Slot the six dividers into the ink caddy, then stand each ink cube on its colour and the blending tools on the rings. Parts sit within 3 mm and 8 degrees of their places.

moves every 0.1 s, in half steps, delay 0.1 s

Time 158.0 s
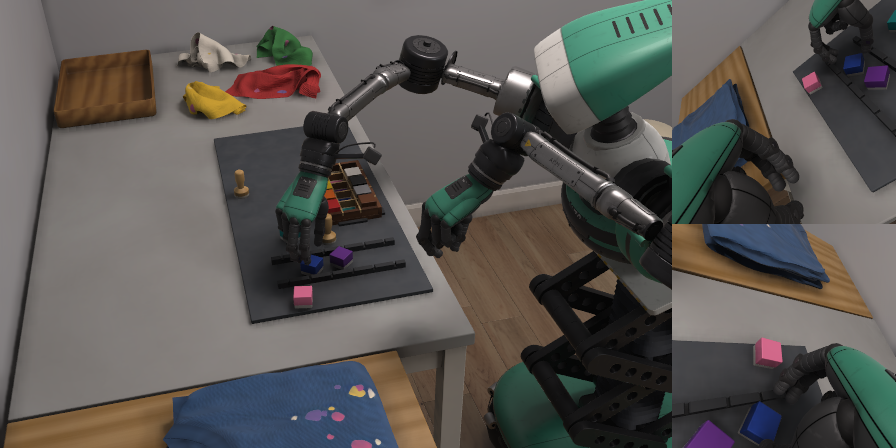C534 R478713544499600498455498411042t515518624i524576625m507575626r490540566l479539559e535666636 L535694516502600500597498523015t515468625i524438626m506438625r490460566l479461559e601650447

R500508500
R501516502498500501500
R501522502
R500522500t500502500i500497500m500496499
R499518498t500505500i500495500m500494499
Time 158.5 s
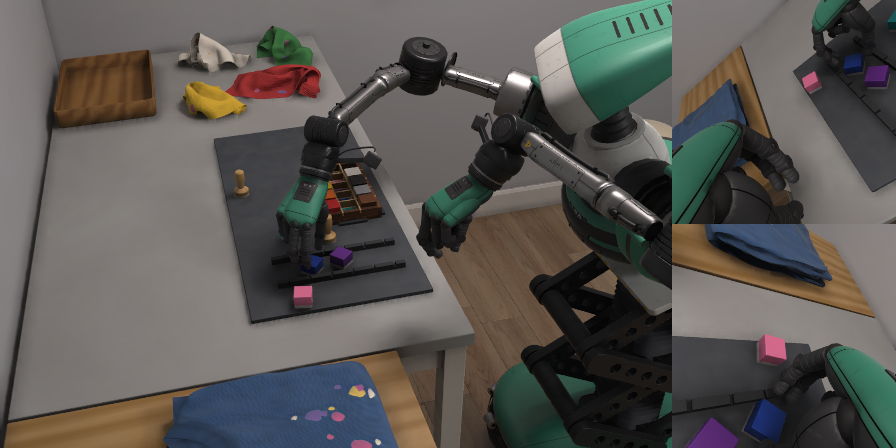C534 R478715544499600497455497411042t515518624i524576625m507575626r490540566l479539559e535667637 L535694516502600500597498523015t515468625i524438626m506438625r490460566l479461559e601650447

R500510500i500495500m500494500
R500504500t500504500i500494500m500495500
Rt500504500i500494500m500495500
R502500499i500494500m500499500
Rt500501500i500499500m500499500
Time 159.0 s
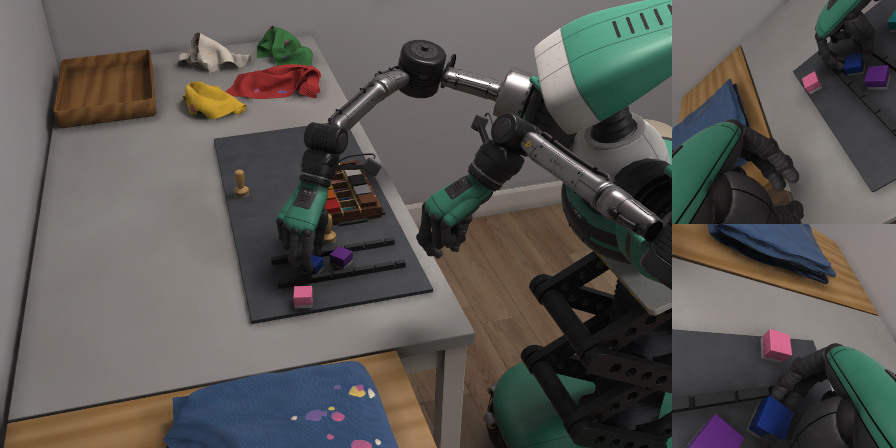C534 R477719544499600497455497411030t515523624i524568626m507568625r490540566l479539559e534668637 L535694516502600500597498523015t515468625i524438626m506438625r490460566l479461559e601650447

R501496502t500506499i499497499m499497499r500500499l500500499
R501480502t501512497i499495498m499494498r500500497l500500497e505486502
R502458506t501513497i499494498
R506434517501494502500t501514497i499493499m500493498r500500497l501500497
R512424536500488500500t501513497i499493498r500500497l501501497
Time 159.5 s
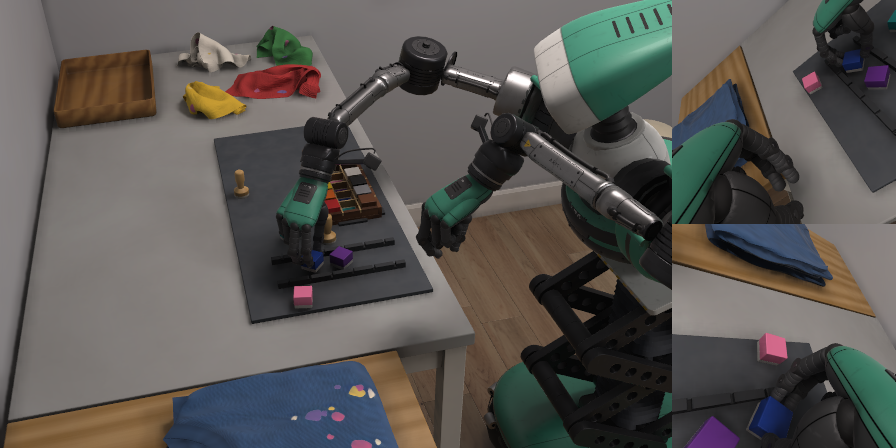C534 R478714545499600497455497411027t515524624i524567625m506567625r491540563l479539557e535666637 L535694516502600500597498523015t515468625i524438626m506438625r490460566l479461559e601650447

R517434562500480500500
R523454583502472499500i499493498r500500497l500500498e526502556
R528476594502466499500l500500498e527514560
R529490598499462498500r499501497l500500498e529518559
R530502600501462497500
